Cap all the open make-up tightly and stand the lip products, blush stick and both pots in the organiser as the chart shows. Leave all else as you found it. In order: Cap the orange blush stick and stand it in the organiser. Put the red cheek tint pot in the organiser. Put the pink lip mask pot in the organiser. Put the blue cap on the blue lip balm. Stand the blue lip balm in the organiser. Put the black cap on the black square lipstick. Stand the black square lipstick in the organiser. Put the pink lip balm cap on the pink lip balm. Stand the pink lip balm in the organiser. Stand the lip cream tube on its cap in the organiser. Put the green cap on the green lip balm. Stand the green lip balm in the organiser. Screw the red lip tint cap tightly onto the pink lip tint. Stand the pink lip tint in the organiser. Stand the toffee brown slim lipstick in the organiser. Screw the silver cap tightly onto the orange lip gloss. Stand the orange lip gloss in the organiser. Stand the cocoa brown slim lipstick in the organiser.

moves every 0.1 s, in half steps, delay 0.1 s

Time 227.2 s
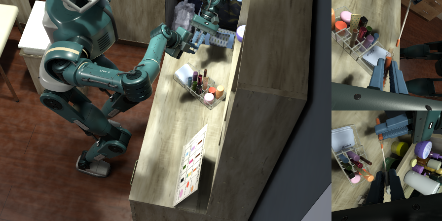C558 R533870552561574528549437561012e480807467 L533888570459565436409469527012e501862656

R506502497 L500500500
hold
hold
hold
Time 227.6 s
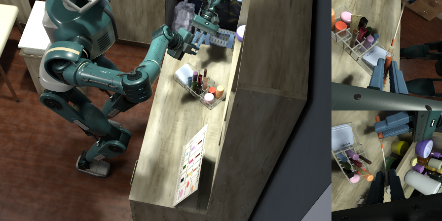C558 R534871552561574528549437561012e481808467 L534888570459565436409469527012e502862656

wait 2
R500500502498498500500
R503502504498498502500 L500498498
R503504506e502494510 L501494494
R502508508 L500492492
hold
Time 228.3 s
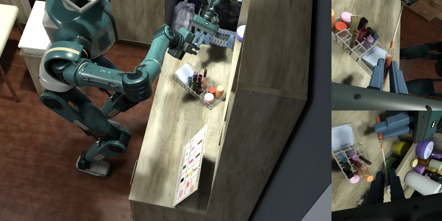C558 R534871552560575528549438562012e481807469 L534887569459565436409469527012e502862655

R498502502
hold
hold
R500508508 L500492492
R499516516 L501484484
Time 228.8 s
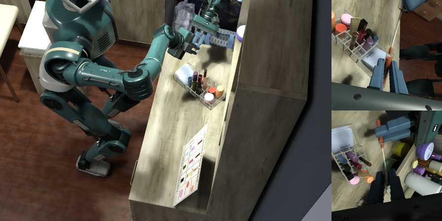C558 R534872553560575528549438562012e482808470 L534887568459565436409469527012e502862655

R499520518 L502482481
R499516516 L501484484
R500510510 L500488488
R499506506 L500492492
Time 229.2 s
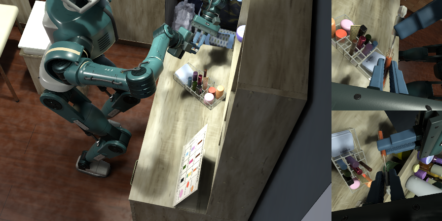C558 R534875557560575528549438562012e484810473 L534883565459565436409469527012e504861652

hold
hold
R500500500
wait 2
R502500500
R502502502502500500500
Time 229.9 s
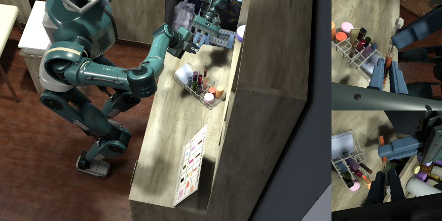C558 R534876557560575528549438562012e484810473 L534883564459565436409469527012e504861652

R501504504 L500498498
R501504504 L501494494
R499506506 L500492492
R499506506 L501494494
